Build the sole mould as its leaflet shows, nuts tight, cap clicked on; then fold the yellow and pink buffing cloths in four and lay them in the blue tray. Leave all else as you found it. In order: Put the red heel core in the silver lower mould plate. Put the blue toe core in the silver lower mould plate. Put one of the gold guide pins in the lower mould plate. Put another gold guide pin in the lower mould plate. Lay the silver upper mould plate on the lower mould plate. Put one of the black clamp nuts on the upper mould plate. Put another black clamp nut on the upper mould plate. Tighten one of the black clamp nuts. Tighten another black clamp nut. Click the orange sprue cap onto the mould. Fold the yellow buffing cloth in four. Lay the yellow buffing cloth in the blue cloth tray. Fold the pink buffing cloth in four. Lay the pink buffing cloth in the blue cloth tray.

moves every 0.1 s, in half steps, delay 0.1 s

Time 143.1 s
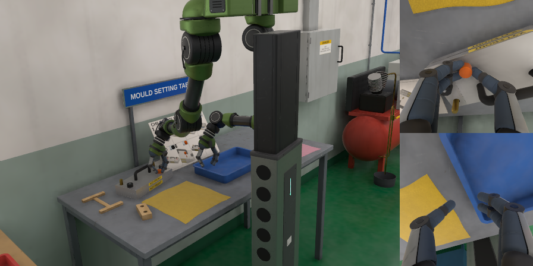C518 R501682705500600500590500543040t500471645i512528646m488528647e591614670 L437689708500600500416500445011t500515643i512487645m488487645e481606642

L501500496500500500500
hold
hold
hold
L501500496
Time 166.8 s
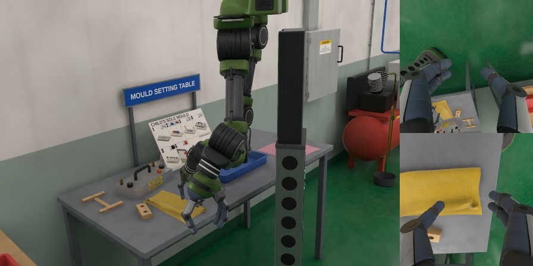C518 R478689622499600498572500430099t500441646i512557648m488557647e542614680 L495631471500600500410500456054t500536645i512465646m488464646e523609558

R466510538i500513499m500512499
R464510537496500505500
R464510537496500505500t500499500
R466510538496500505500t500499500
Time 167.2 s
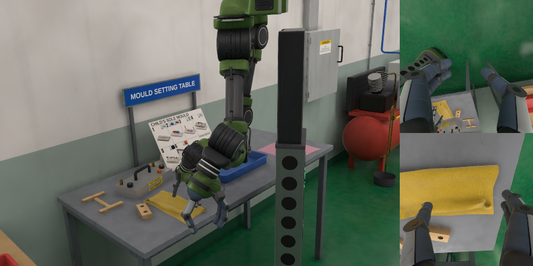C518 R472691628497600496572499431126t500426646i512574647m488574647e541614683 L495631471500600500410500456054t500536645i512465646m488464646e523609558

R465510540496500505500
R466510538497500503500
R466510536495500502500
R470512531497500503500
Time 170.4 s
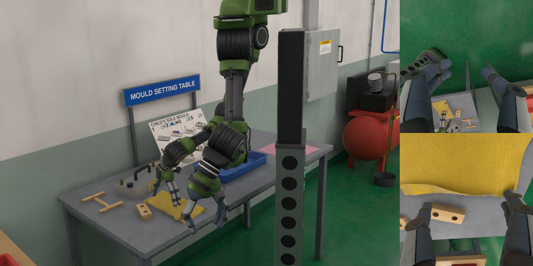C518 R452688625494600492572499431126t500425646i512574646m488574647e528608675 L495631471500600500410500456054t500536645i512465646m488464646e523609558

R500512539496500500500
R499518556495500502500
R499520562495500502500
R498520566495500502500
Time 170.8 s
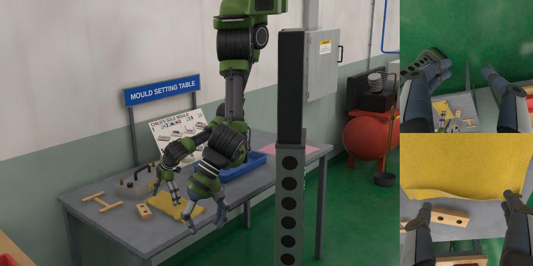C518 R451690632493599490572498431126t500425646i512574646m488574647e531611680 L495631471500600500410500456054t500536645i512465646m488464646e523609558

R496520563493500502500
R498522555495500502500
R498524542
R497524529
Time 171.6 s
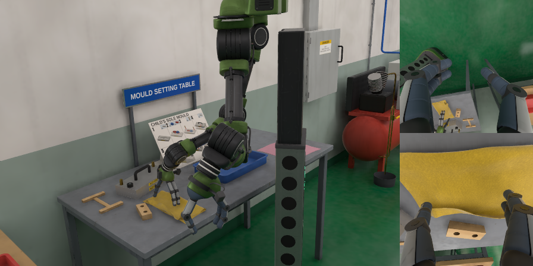C518 R449698644492599487572496431126t500425646i512574646m488574647e533613686 L495631471500600500410500456054t500536645i512465646m488464646e523609558

R479510483
R472504474
R469500469
R468498466
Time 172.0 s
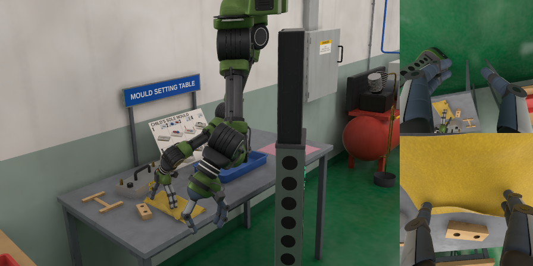C518 R445700640492599487572496431126t500425646i512574646m488574647e527610681 L495631471500600500410500456054t500536645i512465646m488464646e523609558

R467498463
R467496463
R470492467
R477478471
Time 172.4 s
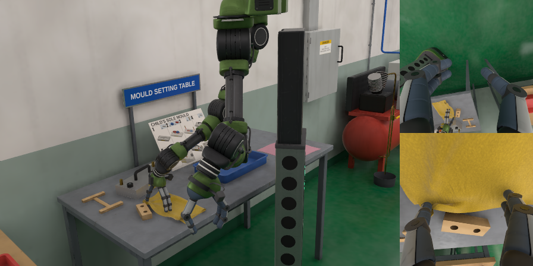C518 R439700634492599487572497431126t500424646i512574646m488574647e518603674 L495631471500600500410500456054t500536645i512465646m488464646e523609558

R487464480
R506452490
R525448497
R538450502
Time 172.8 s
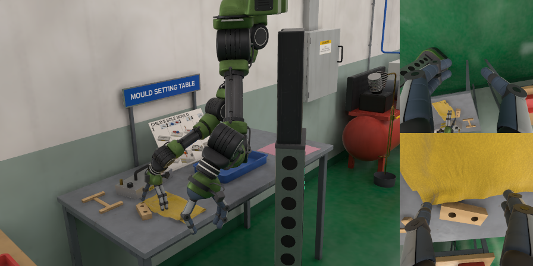C518 R438693631492599487572497431126t500424646i512574646m488574646e520604675 L494632471500600500410500456054t500536645i512465646m488464646e523609558

R539456505
R529468503
hold
hold
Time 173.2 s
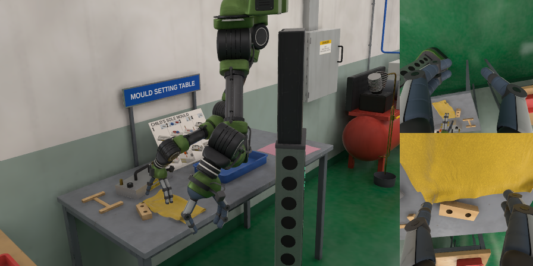C518 R443688631492599487572497431126t500424646i512574646m488574646e526609678 L495631471500600500410500456054t500536645i512465646m488464646e523609558

hold
hold
hold
hold
hold
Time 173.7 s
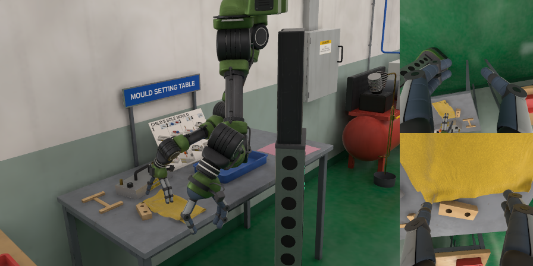C518 R443688631492599487572497431126t500424646i512574646m488574647e526609678 L495631471500600500410500456054t500536645i512465646m488464646e523609558

hold
R503498503
hold
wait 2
R523498492t500505500i500496500m500496500
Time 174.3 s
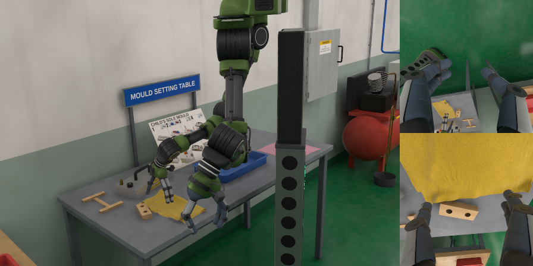C518 R444688632492599487572497431126t500424646i512574646m488574646e527609678 L495631471500600500410500456054t500536645i512465646m488464646e523609558

R544498481503500497500t500512500i500488500m500488500
R573498467508500497500i500488500m500488500
R594498458511500494500t500510500i500489500m500489500
R610500451511500494500t500510500i500489500m500489500
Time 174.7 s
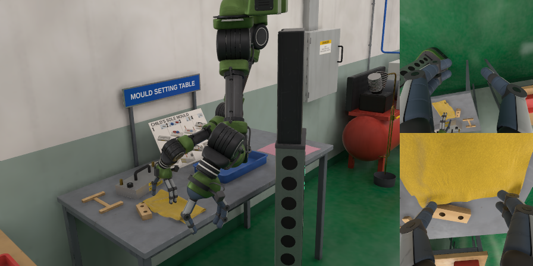C518 R453687627494599490572498431107t500437646i512561647m488561647e531610678 L495631471500600500410500456054t500536645i512465646m488464646e523609558

R615500449512500492500t500511500i500489500m500489500
R615500449512500492500t500510500i500489500m500489500
R607500452512500492500t500510500i500489500m500489500
R591500461509500493500t500510500i500489500m500489500
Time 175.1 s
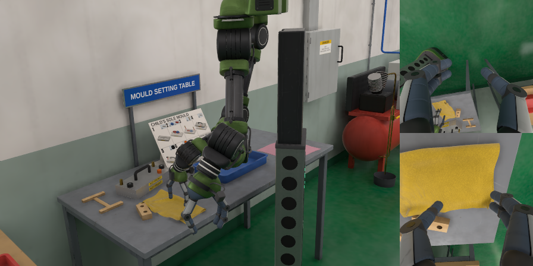C518 R471688619498600497572500430082t500449646i512548647m488548647e537611675 L495631471500600500410500456054t500536645i512465646m488464646e523609558

R568500471507500494500t500510500i500489500m500488500
R542500482503500497500t500510500i500489500m500489500
Rt500510500i500495500m500495500
Rt500505500i500495500m500496500
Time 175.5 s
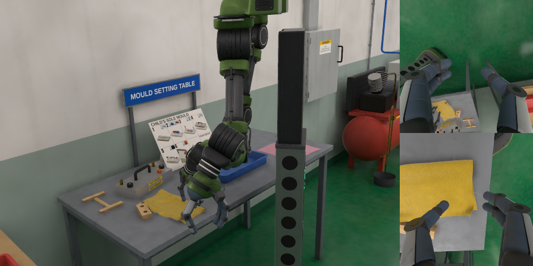C518 R480688615500600500572500430058t500461646i512537647m488536647e539611673 L495631471500600500410500456054t500536645i512465646m488464646e523609558

Rt500501500i500499500m500499500
Rt500506498i500493499m500493499
Rt500501500i500499500m500499500
Rt500501500
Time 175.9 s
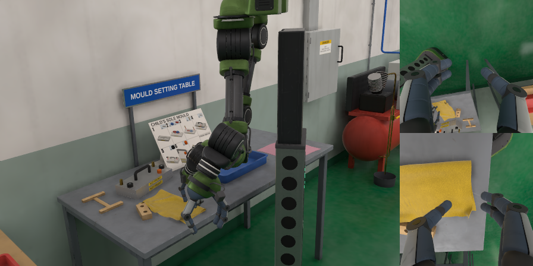C518 R480688615500600500572500430052t500465646i512534647m488533647e539611672 L495631471500600500410500456054t500536645i512465646m488464646e523609558

hold
R500500506t500493500i500508500m500508500
R491504516t500484500i500516500m500516500
R482510529t500477500i500523500m500523500
R471514540t500474500i500525500m500527500
R465518551t500476500i500525500m500524500
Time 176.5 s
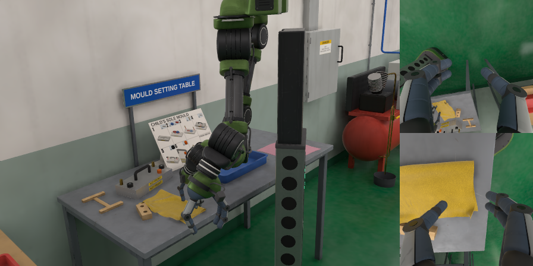C518 R478689617500600500572500430087t500447646i512551647m488551647e539611674 L495631471500600500410500456054t500536645i512465646m488464646e523609558

R457522558m500515500
R453524563t500490499i500510499m500510499
R453524565i500504499
R453524565
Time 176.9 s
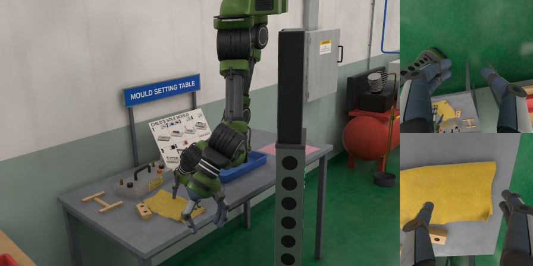C518 R471693626500600500572500430126t500426646i512573647m488572647e537612678 L495631471500600500410500456054t500536645i512465646m488464646e523609558

R455524564500500500500
R457522558
R465518551
R474514539
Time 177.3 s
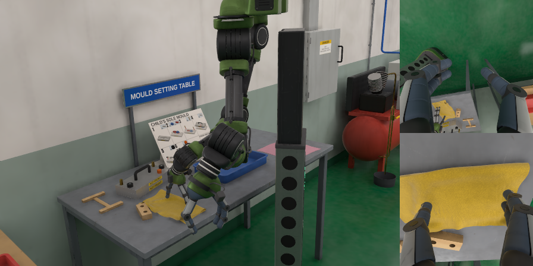C518 R464697636501600500572499430126t500425645i512574647m488574647e535612681 L495631471500600500410500456054t500536645i512465646m488464646e523609558

R483512528
R490512520
R493512512
R498512506
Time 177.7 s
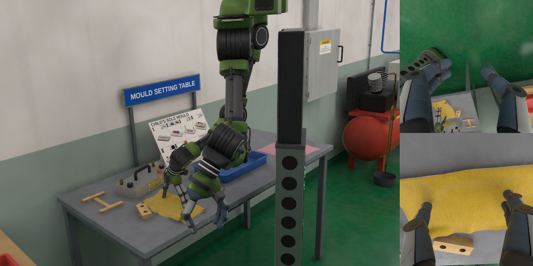C518 R460699641501600500572500430126t500425645i512574647m488574647e534612682 L495631471500600500410500456054t500536645i512465646m488464646e523609558

R499512502
R501510503
R502506501
hold
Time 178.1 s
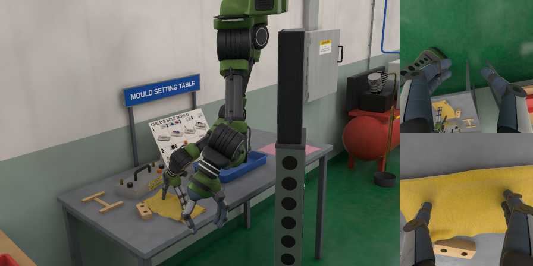C518 R460701641501600500572500430126t500425645i512574647m488574647e533612681 L495631471500600500410500456054t500536645i512465646m488464646e523609558

R502500501
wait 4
R502502501
hold
hold
hold
R505502504t500501500
R506500507500502500500
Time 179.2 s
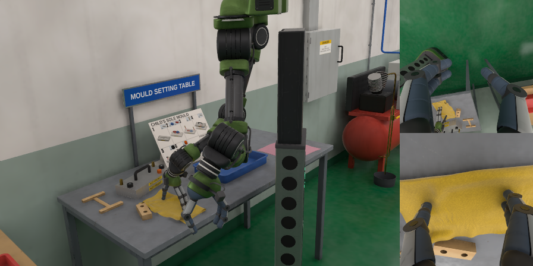C518 R460701641500600500572500430126t500425645i512574646m488574647e533612681 L495631471500600500410500456054t500536645i512465646m488464646e523609558

R511500511
R516500515500504500500t500501501
R519500518500504500500
R520500521500506500500 L503498503
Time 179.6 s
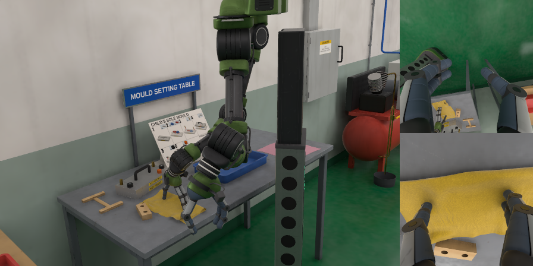C518 R461701643500600500571500429126t500425645i512574646m488574647e535613683 L495632471500600500410500456054t500536645i512465646m488464646e523609558

R520500521500506500500
R520500521500506500500
R519500518
R516498515500504500500
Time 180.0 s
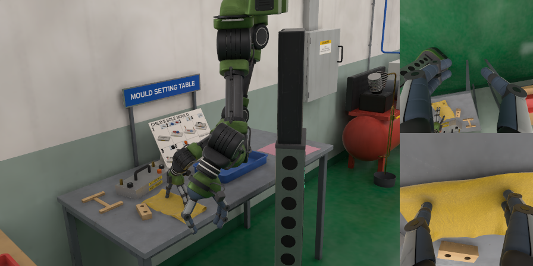C518 R464701646500600500569500427126t500425646i512574646m488574647e538614686 L495632471500600500410500456054t500536645i512465646m488464646e523609558

R511492511
R507482505
R505462493
R507446481t500500499
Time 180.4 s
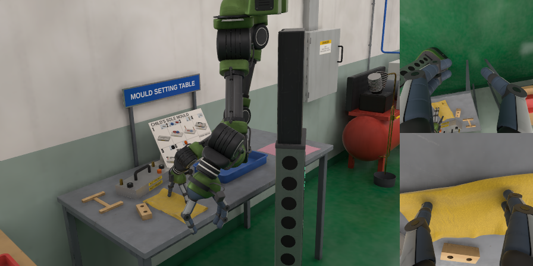C518 R465700647500600500568500426126t500426646i512574646m488574647e540615687 L495632471500600500410500456054t500536645i512465646m488464646e523609558

R516442465
R520448454
R517464462t500499500
R511480477
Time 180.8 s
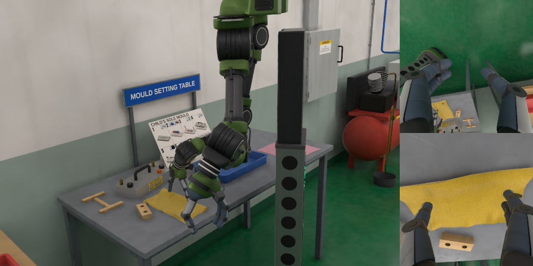C518 R467691641500600500568500426126t500426645i512574646m488574647e541615686 L495632471500600500410500456054t500536645i512465646m488464646e523609558

hold
hold
hold
R512498485t500504500i500495500m500496500
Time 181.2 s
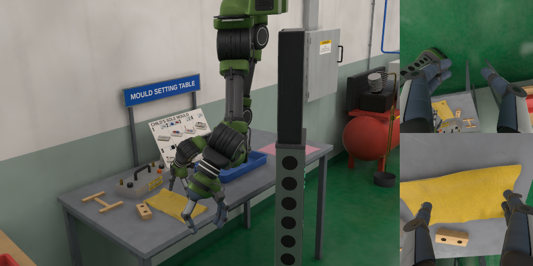C518 R468690639500600500567500426126t500425645i512574646m488574647e541615686 L495632471500600500410500456054t500536645i512465646m488464646e523609558

R526496467500498500500t500512500i500488500m500488500
R542494443t500512500i500488500m500488500
R553492426500496500500t500511500i500489500m500489500
R559492416500496500500t500511500i500489500m500489500
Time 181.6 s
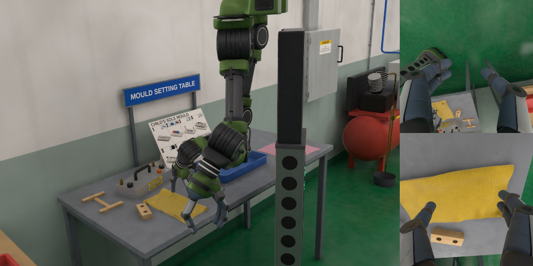C518 R472689633500600500568500427109t500436646i512562647m488562647e541614682 L495632471500600500410500456054t500536645i512465646m488464646e523609558

R560492419500494500500t500511500i500488500m500489500
R551494432t500511500i500489500m500489500
R539494451t500511500i500489500m500489500
R524496471t500511500i500488500m500489500
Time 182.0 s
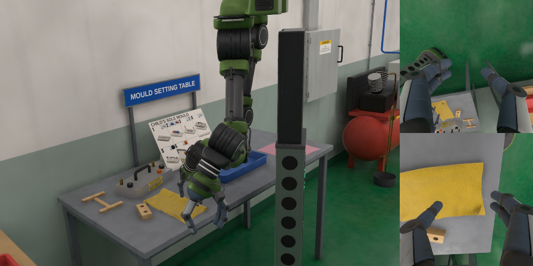C518 R481688620500600501570501429084t500449646i512549647m488550647e542613677 L495632471500600500410500456054t500536645i512465646m488464646e523609558

Rt500511500i500488500m500489500
Rt500511500i500490500m500489500
Rt500507499i500495499m500494499
Rt500502500i500497500m500498500
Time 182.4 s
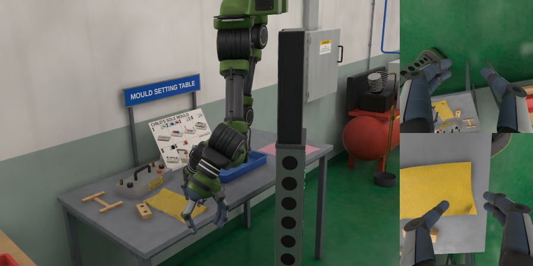C518 R483688618500600500570500429058t500462646i512536647m488537647e542612676 L495632471500600500410500456054t500536645i512465646m488464646e523609558

Rt500507498i500494499m500494499
Rt500517496i500487498m500487498
Rt500505500i500497500m500497500
R501510503t500495502i500504501m500503501
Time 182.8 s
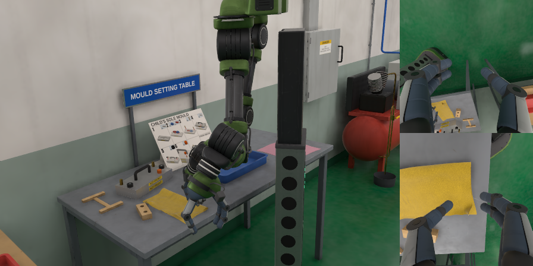C518 R483688618500600500570500429038t500473643i512528645m488529645e542612676 L495632471500600500410500456054t500536645i512465646m488464646e523609558

R499528502t500490502i500507501
R497546501501500503500t500494501
R498556499
R500554500
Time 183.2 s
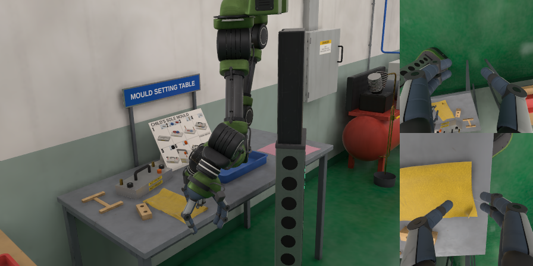C518 R483693618500600501570501429051t500465646i512534646m488534647e540611674 L495631471500600500410500456054t500536645i512465646m488464646e523609558

R500542500
R501530503
R499522502
R501516503
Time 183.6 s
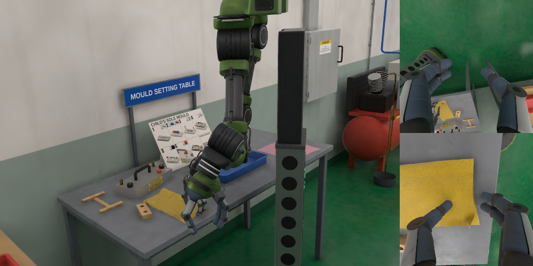C518 R482700617499600501570501429052t500465646i512534646m488534647e539610671 L495632471500600500410500456054t500536645i512465646m488464646e523609558

R502510501
hold
hold
hold
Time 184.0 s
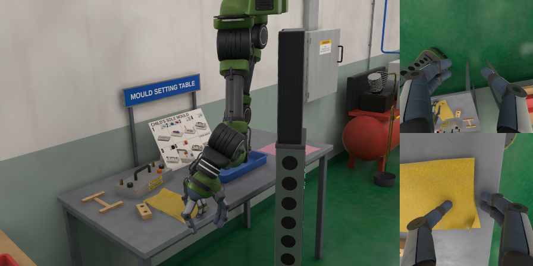C518 R482701617499600501570501429052t500465646i512534646m488533647e538610671 L495631471500600500410500456054t500536645i512465646m488464646e523609558

R500502504t500505500i500496500m500496500
R499500508i500495500m500495500
R498500510t500505500
R498500510t500506500i500495500m500495500
